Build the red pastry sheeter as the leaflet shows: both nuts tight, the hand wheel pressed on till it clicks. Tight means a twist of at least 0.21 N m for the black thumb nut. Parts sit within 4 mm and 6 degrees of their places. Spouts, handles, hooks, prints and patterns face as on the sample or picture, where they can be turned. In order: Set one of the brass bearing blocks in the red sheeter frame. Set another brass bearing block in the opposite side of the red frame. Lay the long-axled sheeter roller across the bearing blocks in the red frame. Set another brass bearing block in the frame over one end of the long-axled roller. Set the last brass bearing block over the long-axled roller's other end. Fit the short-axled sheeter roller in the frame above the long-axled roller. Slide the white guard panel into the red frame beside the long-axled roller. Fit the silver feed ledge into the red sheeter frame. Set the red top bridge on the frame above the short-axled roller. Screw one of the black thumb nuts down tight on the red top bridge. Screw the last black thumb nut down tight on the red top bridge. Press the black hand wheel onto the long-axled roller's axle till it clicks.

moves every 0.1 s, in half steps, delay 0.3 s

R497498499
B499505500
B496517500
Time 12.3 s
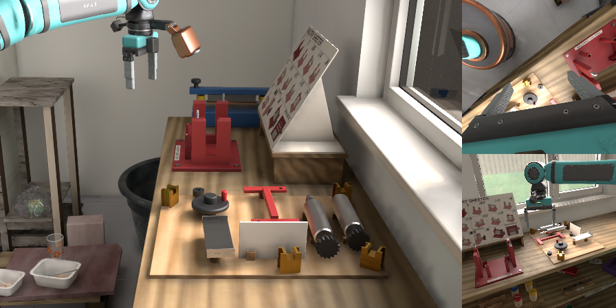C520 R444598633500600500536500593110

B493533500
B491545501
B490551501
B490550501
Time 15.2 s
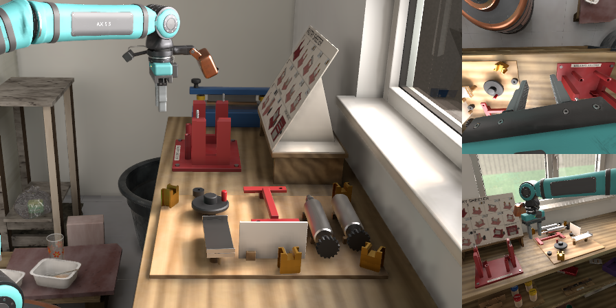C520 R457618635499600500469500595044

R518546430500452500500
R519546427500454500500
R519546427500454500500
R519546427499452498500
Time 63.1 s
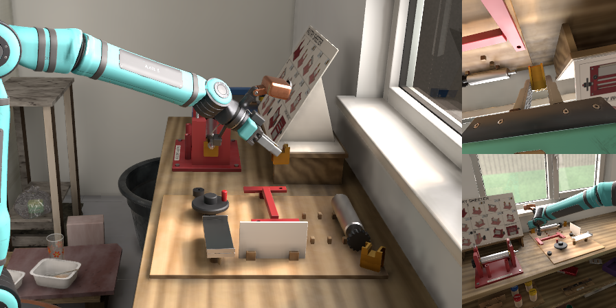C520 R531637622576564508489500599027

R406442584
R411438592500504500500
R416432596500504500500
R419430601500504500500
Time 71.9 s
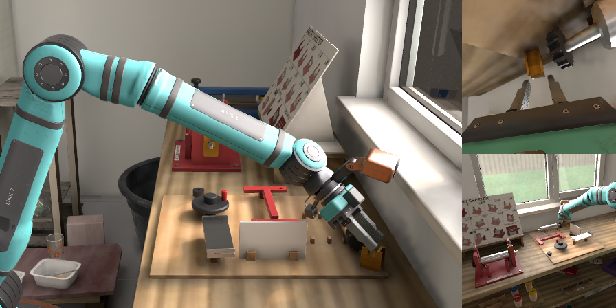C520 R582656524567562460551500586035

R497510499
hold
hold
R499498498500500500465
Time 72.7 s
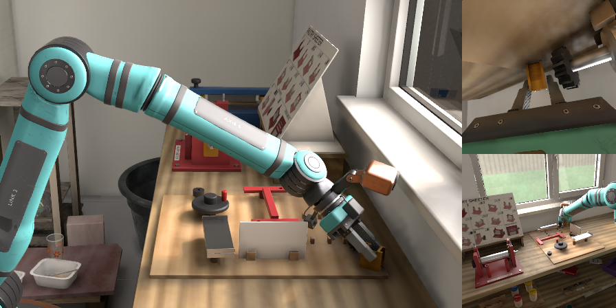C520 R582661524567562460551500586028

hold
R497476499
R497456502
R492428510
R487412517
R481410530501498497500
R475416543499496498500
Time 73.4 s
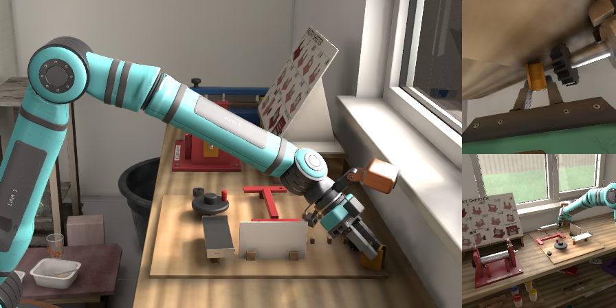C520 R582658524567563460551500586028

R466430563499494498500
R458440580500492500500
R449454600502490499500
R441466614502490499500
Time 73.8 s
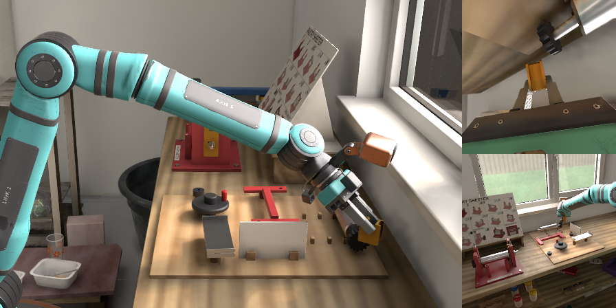C520 R580644530568562461550500587028

R437474623500490500500
R437478626500490500500
R435478627500488500500
R434480625500488500500
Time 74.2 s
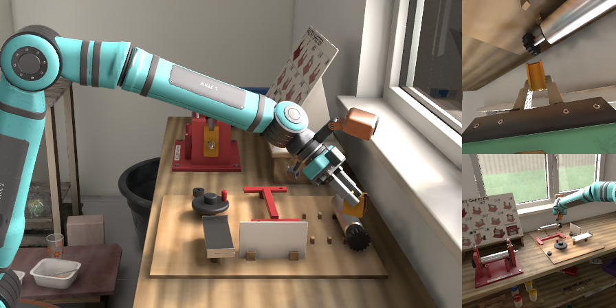C520 R571637547570562464545500589028

R434478625500488500500
R435478627500488500500
R435478627502488499500
R435480627502488499500
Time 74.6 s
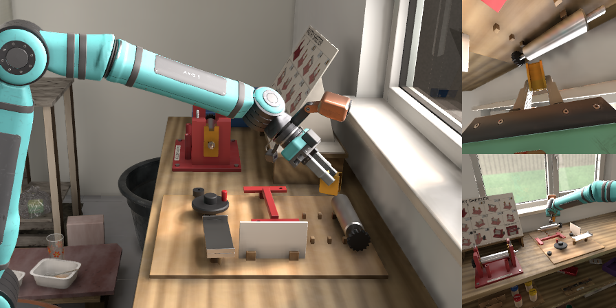C520 R560634571572562469539500592028

R435480627500488500500
R435480627501488502500
R435478627501488502500
R435478627502490499500
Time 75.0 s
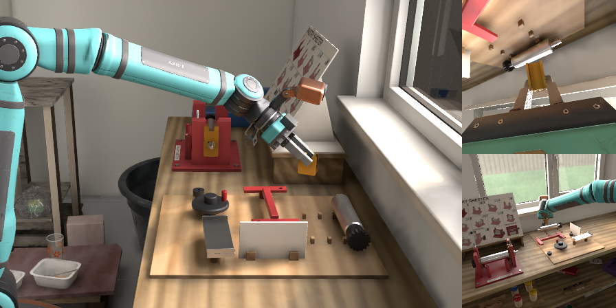C520 R551631590574562474533500594028

R435478627502490499500
R435478627500488500500
R435478627500488500500
R435480627500488500500
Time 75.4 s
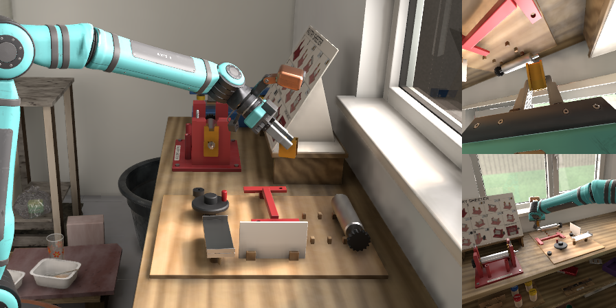C520 R539628614576562479527500596028

R433480628500488500500
R433478628500488500500
R433478628502488499500
R435478627502488499500
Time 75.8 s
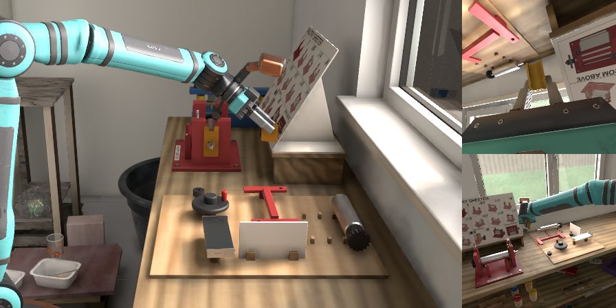C520 R529625636577562484520500598028

R435480627502488499500
R436480629500488500500
R436478629500490500500
R435478627500490500500
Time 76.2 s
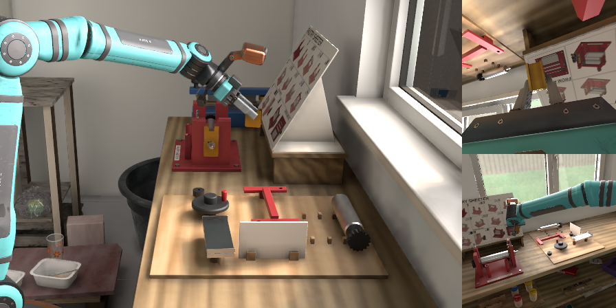C520 R518622658578562489514500599028

R435478627500488500500
R435478627502488499500
R435478627502488499500
R434480625500488500500
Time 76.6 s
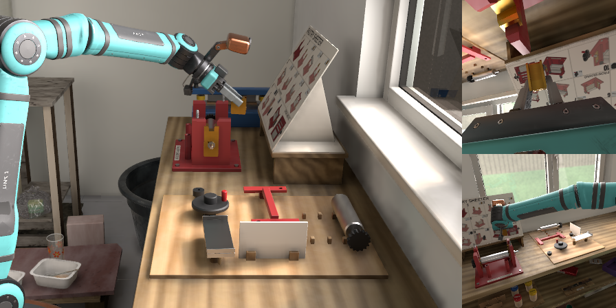C520 R509619677578562493508501600028

R434480625500488500500
R436482621500488500500
R445500602
R458518577502494499500
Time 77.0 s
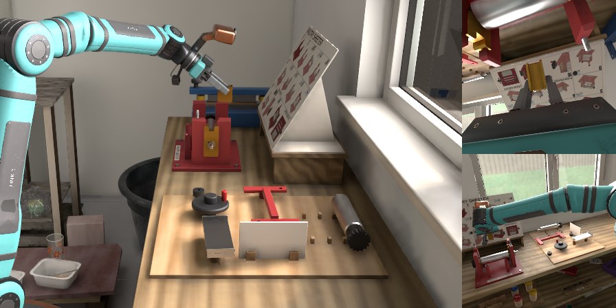C520 R499616699578562498501501600028

R474530546502496499500
R486530523
R493520507
hold
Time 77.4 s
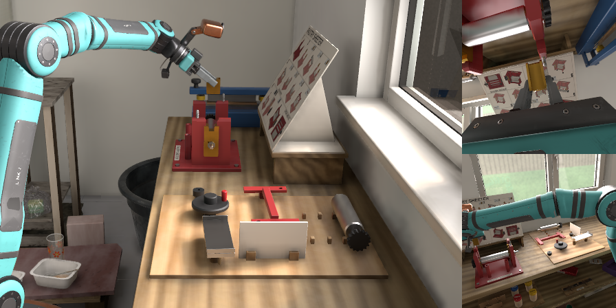C520 R491618716578562502497500600028

hold
hold
R499504498
R499512498
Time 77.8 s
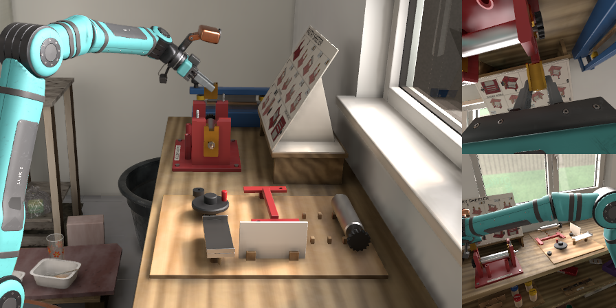C520 R490621718578562503496500600028

R499518498
R496518498
R496518498
R496520498
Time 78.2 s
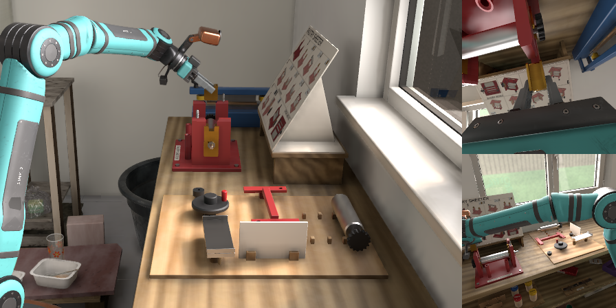C520 R490624718578562503496500600028

R497530499
R497540499
R497550499
R497552499
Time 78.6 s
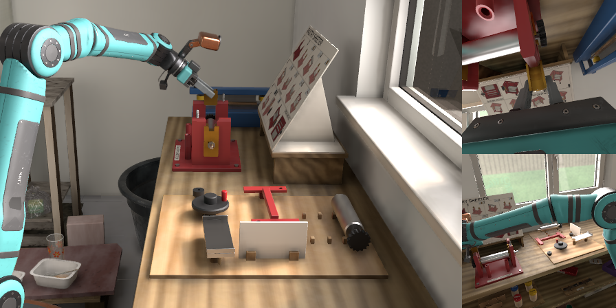C520 R490628718578562503496500600028

R497546499
R496538498
R496526498
R496516498
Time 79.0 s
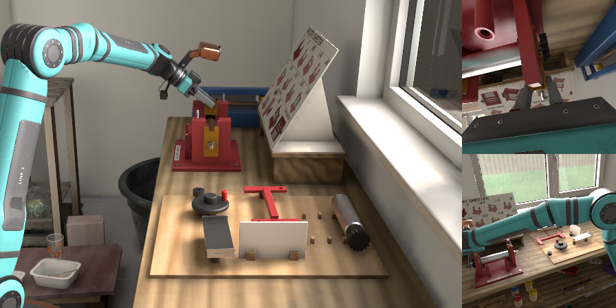C520 R490637718578562503496500600028

R497508499
hold
hold
R499498498501500502510
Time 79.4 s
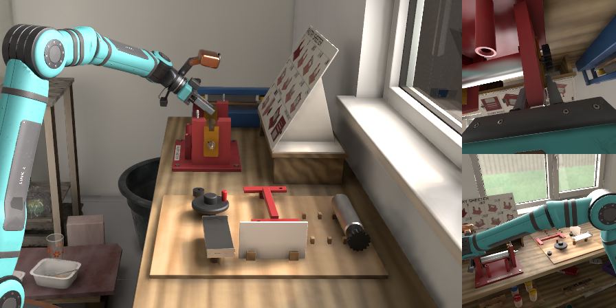C520 R490641718578562503496500600028

R499498498501500502507
hold
R497496499
hold
hold
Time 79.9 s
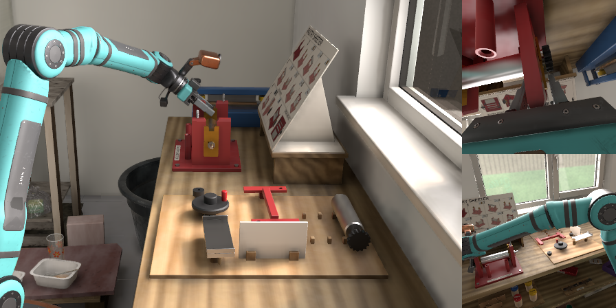C520 R490641718578563503496500600035

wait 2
R497476499
R497452499
R498420497
R499402494
R501400486500496500500
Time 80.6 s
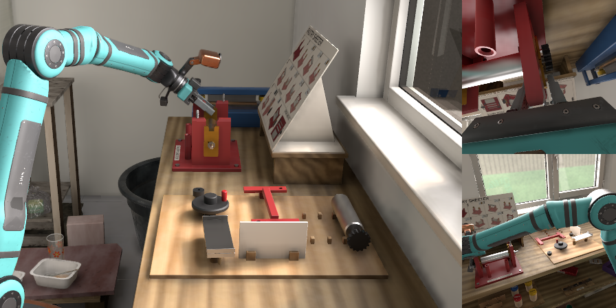C520 R490639718578563503496500600035

R502410473499492503534
R506436445497488507500
R509458419495482510500
R512484394491476512500
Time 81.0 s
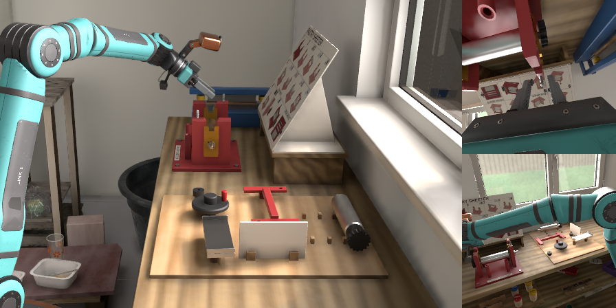C520 R490623716577563505494500600041

R515502376489472516500
R516514366487470517500
R518516362487468517500
R518518362486468516500
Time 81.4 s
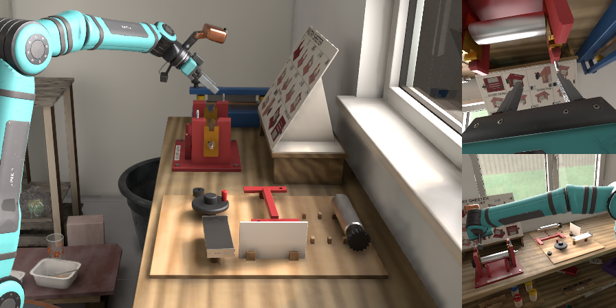C520 R493620697570570512479504598069

R521516363485468514500
R525516365482470513500
R530516366482470513500
R538516371482470513500
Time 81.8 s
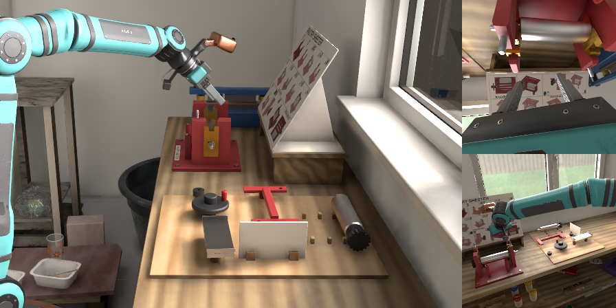C520 R496623677562577518463508593069

R546516373481468512500
R553516376480468510500
R558514377480468510500
R563512381479470508500
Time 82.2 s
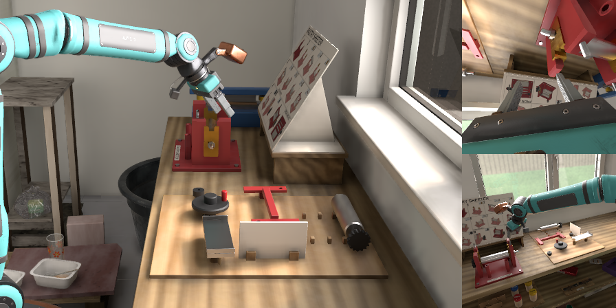C520 R502626655552583520446514583069

R570512384479470508500
R577512389478470506500
R586512391480470505500
R592512394479468504500
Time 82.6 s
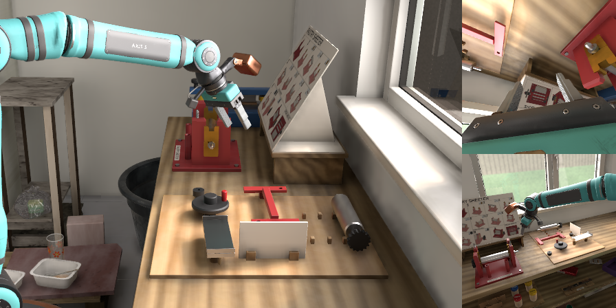C520 R512629635544588519431519570069

R596512396479468504500
R600510399478468502500
R602510399477470500500
R602510399478470499500
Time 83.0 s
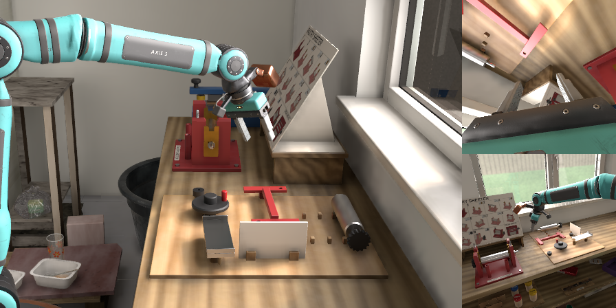C520 R527631616537591516419524553069

R602510399478470499500
R602510399477470498500
R604510398476470496500
R604510398478470495500
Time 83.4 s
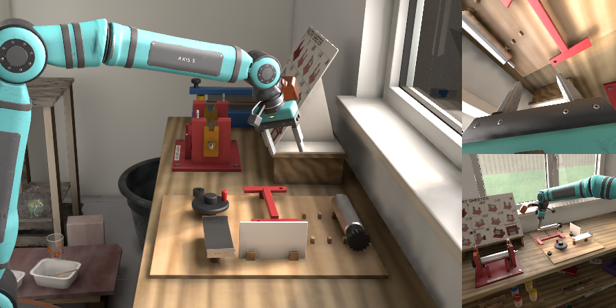C520 R547634597534594510410529531069

R604512401480470494500
R594522409481472493500
R583536421484476493500
R561552439487482494500
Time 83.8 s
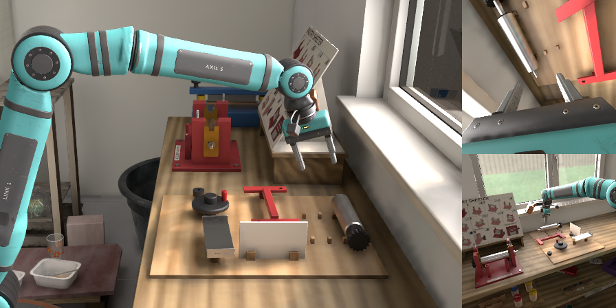C520 R565636580535594505407534511069

R540566459491488496500
R520562476493494497500
R509548488
R502526496
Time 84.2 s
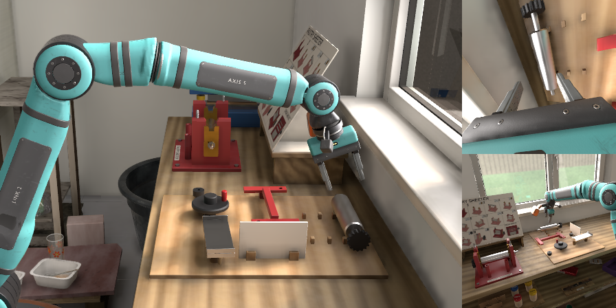C520 R575644571537593502407537499069

hold
R497502499
hold
hold
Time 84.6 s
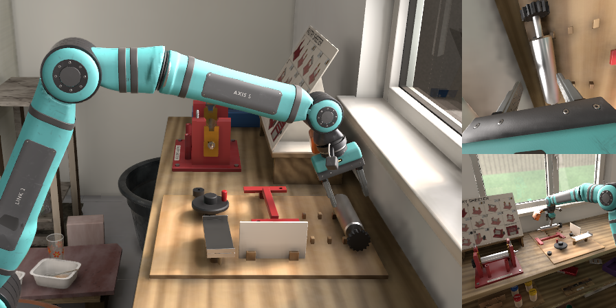C520 R576651569537593501407537497069

hold
R497510499
R497524499
R497538499
R497542499
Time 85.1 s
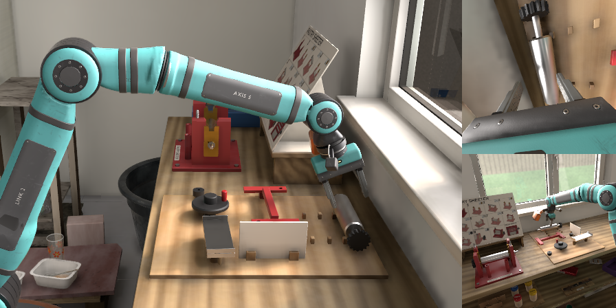C520 R576651569537593501407537497069

R497542499
R497540499
R497532499
R499522498
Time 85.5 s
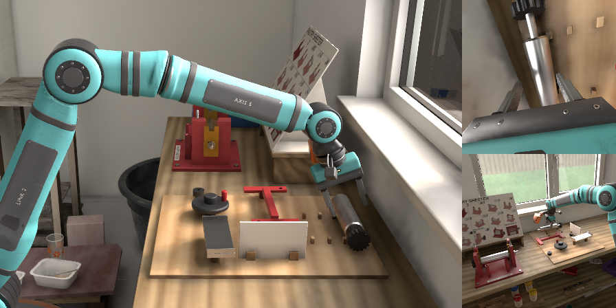C520 R576659569537593501407537497069

hold
hold
R497498499
R497498499500500500460
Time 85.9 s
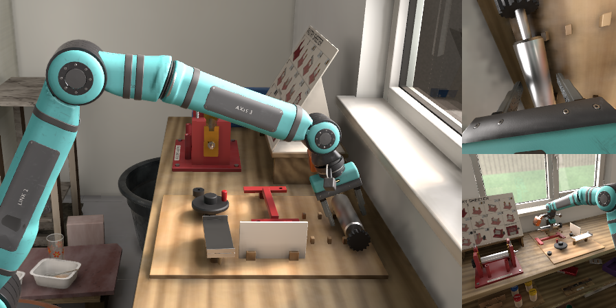C520 R576664569537593501407537497069

R497498499500500500460
R497496499500500500460
R497496499500500500490
R497496499500500500490
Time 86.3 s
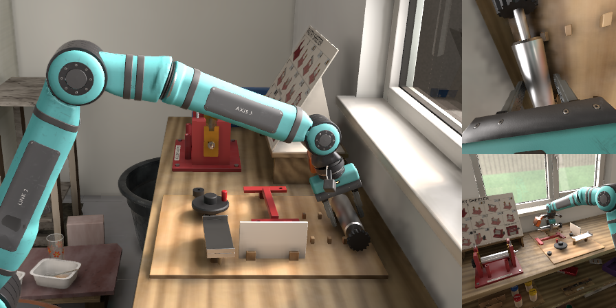C520 R576664569537593501407537497046

R497496499500500500490
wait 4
R497484499
R497468499
R496444500
R489428502502502499500
R480420503502508499500
R473424505500514500500
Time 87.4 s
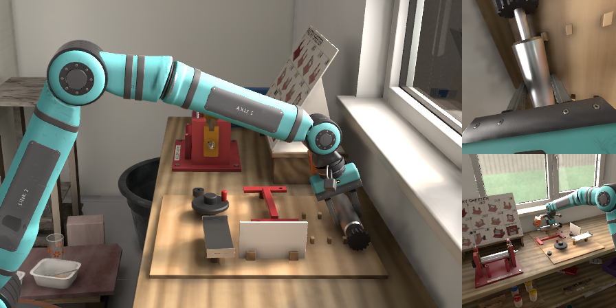C520 R576662569537593501407537497046

R461440510498518501500
R456454513499522503500
R456468513501522502500
R461480512501520502500
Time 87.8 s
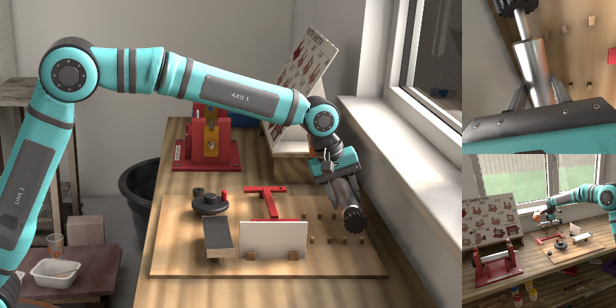C520 R572650570537593499407537504046

R470486509500514500500
R477490505500508500500
R487492501500504500500
hold
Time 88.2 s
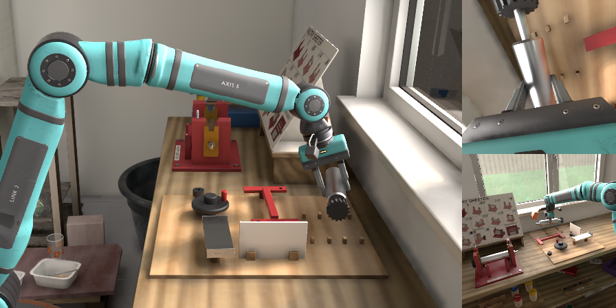C520 R566646573535594495408535515046

hold
hold
R483490503500508500500
R468488508501516502500
